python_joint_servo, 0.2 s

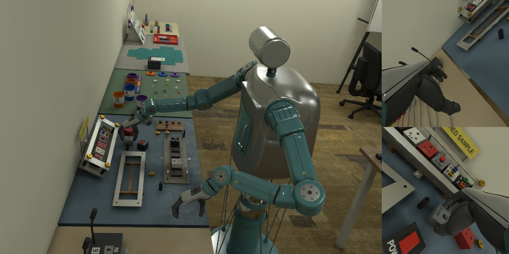R joints 48 20 -29 50 25 -47 13, 654 -297 35, 4 0 -100, 100 -3 4, 43, tips 15 17 124, 21 76 125, 4 74 125. L joints -16 67 0 129 35 -58 43, 380 359 122, 0 0 -100, -100 1 0, 73, tips 15 -3 124, 21 -91 126, 4 -91 125. Torso joints 348. Base. Camera 530 1298 1023, -11 -87 -49, -99 8 9
right.servo_j([0.843, 0.346, -0.510, 0.871, 0.438, -0.819, 0.227])
right.gripper.move(0.043)
right.move_thumb(0.015, 0.017, 0.124)
right.move_index(0.021, 0.076, 0.125)
right.move_middle(0.004, 0.074, 0.125)
left.servo_j([-0.277, 1.161, -0.001, 2.259, 0.606, -1.012, 0.744])
left.gripper.move(0.073)
left.move_thumb(0.015, -0.003, 0.124)
left.move_index(0.021, -0.091, 0.126)
left.move_middle(0.004, -0.091, 0.125)
torso.move(0.348)
base.move(0.000, 0.000, 0.000)

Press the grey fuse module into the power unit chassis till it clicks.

right.servo_j([0.873, 0.332, -0.514, 0.820, 0.465, -0.835, 0.194])
right.gripper.move(0.027)
right.move_thumb(0.015, 0.015, 0.124)
right.move_index(0.021, 0.071, 0.125)
right.move_middle(0.004, 0.073, 0.126)
left.servo_j([-0.279, 1.162, 0.001, 2.261, 0.607, -1.012, 0.745])
left.move_thumb(0.016, -0.003, 0.124)
left.move_middle(0.004, -0.090, 0.125)
